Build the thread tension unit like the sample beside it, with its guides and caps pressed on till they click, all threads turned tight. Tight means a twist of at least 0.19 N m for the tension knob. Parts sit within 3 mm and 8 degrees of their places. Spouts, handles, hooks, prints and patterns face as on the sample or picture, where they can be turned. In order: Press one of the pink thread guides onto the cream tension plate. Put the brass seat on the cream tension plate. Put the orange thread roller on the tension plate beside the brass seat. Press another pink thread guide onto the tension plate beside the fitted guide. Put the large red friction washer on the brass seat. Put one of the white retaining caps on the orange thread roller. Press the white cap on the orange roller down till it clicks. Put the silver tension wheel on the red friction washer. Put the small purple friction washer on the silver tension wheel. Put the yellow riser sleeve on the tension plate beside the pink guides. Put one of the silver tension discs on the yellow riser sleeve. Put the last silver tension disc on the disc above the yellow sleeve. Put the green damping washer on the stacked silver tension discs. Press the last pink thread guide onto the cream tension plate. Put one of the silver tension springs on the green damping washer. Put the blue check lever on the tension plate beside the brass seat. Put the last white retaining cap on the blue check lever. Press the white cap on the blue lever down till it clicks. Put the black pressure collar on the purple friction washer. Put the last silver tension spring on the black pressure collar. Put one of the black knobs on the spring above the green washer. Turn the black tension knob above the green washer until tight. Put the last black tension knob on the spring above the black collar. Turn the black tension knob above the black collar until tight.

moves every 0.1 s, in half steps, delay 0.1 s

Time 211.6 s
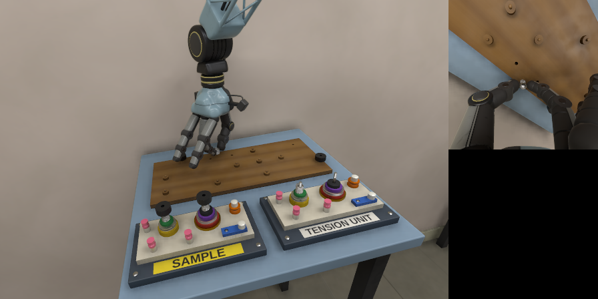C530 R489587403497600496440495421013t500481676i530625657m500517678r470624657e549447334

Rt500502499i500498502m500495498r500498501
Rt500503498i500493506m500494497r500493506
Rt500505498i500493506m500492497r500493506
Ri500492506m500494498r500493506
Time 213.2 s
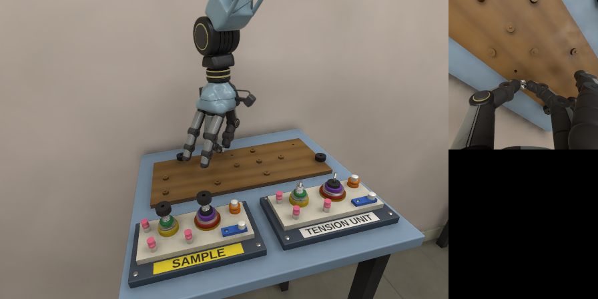C530 R495582397497600496440495421010t500482676i530606671m500515678r470608670e553440329

R578478431
R578478431
R578476431
R578476431
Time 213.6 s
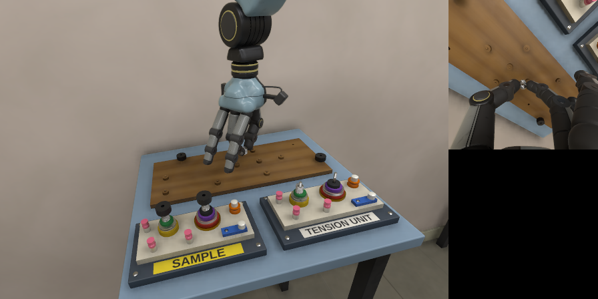C530 R511577383496600496440495421010t500482676i530606671m500515678r470608670e563428319

R578478431
R576478431
R576478431
R578476431
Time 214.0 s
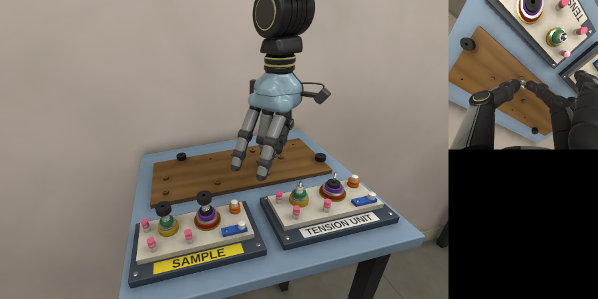C530 R527573369496600496440495421010t500482676i530606671m500515678r470608670e572418306

R576478431
R572480434
R563486443
R554490455
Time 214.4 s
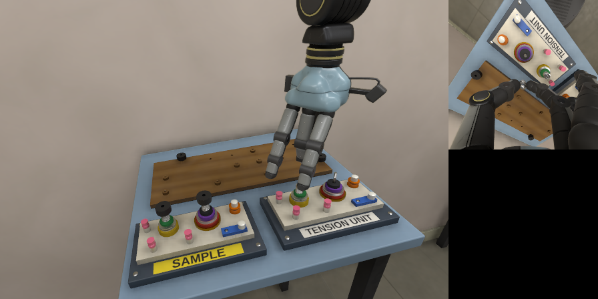C530 R543568355496600496440495420010t500482676i530606671m500515678r470608670e579410291

R537498467
R524502480
R511504491
hold
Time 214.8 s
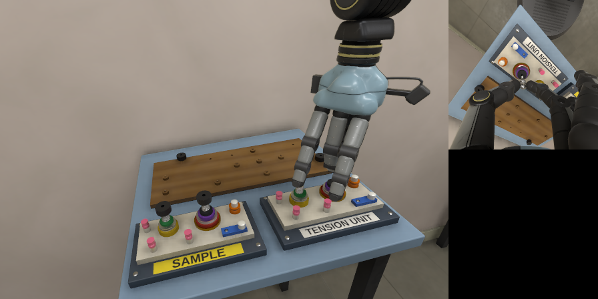C530 R551567347496600496440495420010t500482676i530606671m500515678r470608670e582407284

R500500498
hold
hold
hold
hold
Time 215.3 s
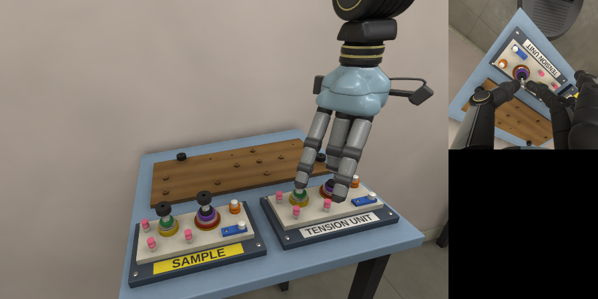C530 R552567347496600496440494421010t500482676i530606671m500515678r470608670e582407284

hold
R500502500
R500506502
R500508502
R500506502
R500506500
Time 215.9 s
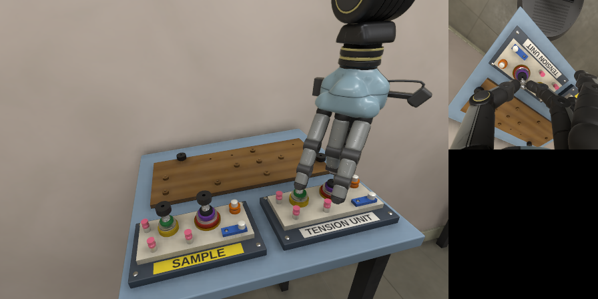C530 R552568347496600496440494421010t500482676i530606671m500515678r470608670e582407285

R500506500
R500506500
R500506500
hold
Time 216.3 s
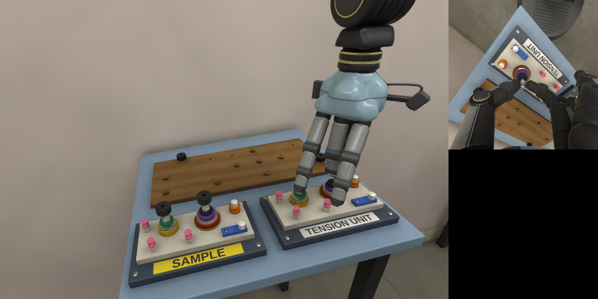C530 R552570347496600496440494421010t500482676i530606671m500515678r470608670e582408286

R500502500
hold
hold
R500512500
R500522500
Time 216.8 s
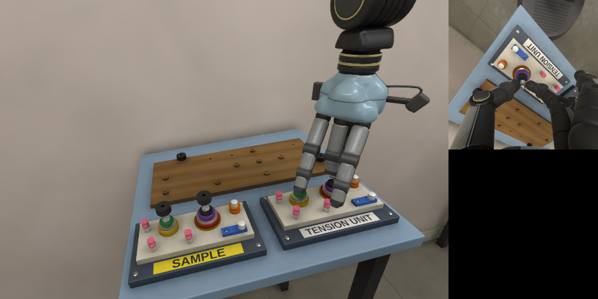C530 R552570347496600496440494421010t500482676i530606671m500515678r470608670e582408287

R500524500
R500520500t500503499m500495498
R500512498t500501500m500498500
R500506498t500499500m500501500
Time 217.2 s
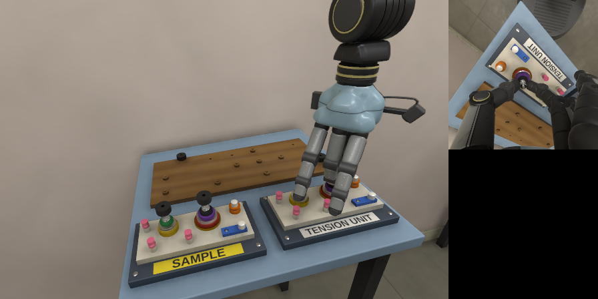C530 R552575347496600496440494421010t500482676i530606671m500516678r470608670e582410291

R500502500
Rt500499500m500501500
Rt500499500m500501500
Rt500496500m500503500
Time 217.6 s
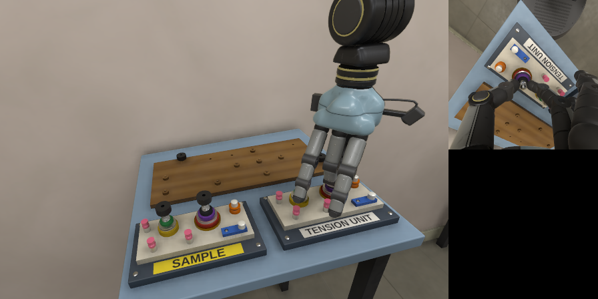C530 R552576347496600496440494421013t500481676i530606671m500517679r470608670e582410292

Rt500496500m500504500
Ri500506496r500505496
R500492500i500512492r500511492
R500478498i500514490r500513490
R490466505t500498500i500512491m500502500r500511492
